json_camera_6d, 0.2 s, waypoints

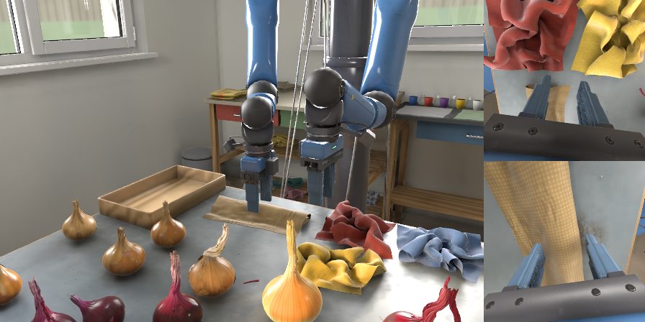R 44 100 1038, 4 95 31, 47 -29 83, 61. L 165 71 877, 4 95 31, -60 27 -75, 40. Base. Camera 452, -3 -95 -31
{"right": {"position": [0.044, 0.100, 1.038], "rotation": [-0.880, -0.114, 0.462, 0.473, -0.294, 0.830], "gripper": 0.061}, "left": {"position": [0.165, 0.071, 0.877], "rotation": [0.800, 0.158, -0.579, -0.599, 0.268, -0.754], "gripper": 0.040}, "base": [0.000, 0.000, 0.000]}

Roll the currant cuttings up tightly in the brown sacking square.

{"right": {"position": [0.044, 0.111, 1.042], "rotation": [-0.880, -0.111, 0.462, 0.473, -0.293, 0.831], "gripper": 0.061}, "left": {"position": [0.166, 0.071, 0.877], "rotation": [0.800, 0.158, -0.579, -0.599, 0.268, -0.754], "gripper": 0.040}, "base": [0.000, 0.000, 0.000]}
